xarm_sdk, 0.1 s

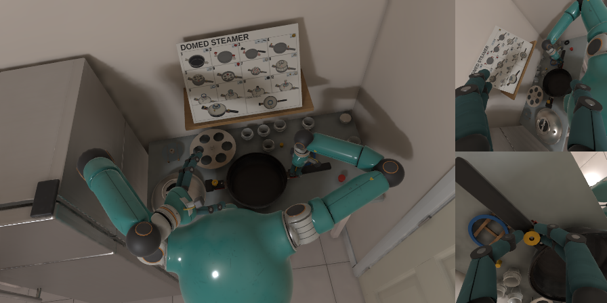R 346 -317 941, -1 0 -100, -76 65 1, 22, tips 0 -21 144, 12 13 144, -12 23 146. L 103 10 1434, 70 -55 -45, -67 -29 -68, 126, tips 0 75 145, 12 -74 147, -12 -74 147. Base. Camera -279 -93 2178, 53 5 -85, -11 -99 -12
right.set_servo_cartesian([346.0, -317.2, 940.9, 179.4, -0.4, -130.5])
right.set_gripper_position(145)
right.move_thumb(0.0, -20.6, 143.6)
right.move_index(11.5, 12.7, 143.8)
right.move_middle(-11.5, 23.4, 146.0)
left.set_servo_cartesian([102.5, 9.5, 1433.9, -123.6, -35.3, -107.4])
left.set_gripper_position(850)
left.move_thumb(0.0, 75.1, 145.4)
left.move_index(11.5, -74.1, 146.5)
left.move_middle(-11.5, -74.1, 146.5)
base.move(0.0, 0.0, 0.0)

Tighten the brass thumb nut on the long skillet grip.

right.set_servo_cartesian([348.1, -315.0, 941.9, 179.1, 0.3, -102.5])
right.set_gripper_position(164)
right.move_thumb(0.0, -22.5, 143.5)
right.move_index(11.5, 13.7, 143.8)
right.move_middle(-11.5, 22.4, 146.0)
left.set_servo_cartesian([102.7, 9.8, 1433.9, -123.6, -35.3, -107.4])
base.move(0.0, 0.1, 0.0)
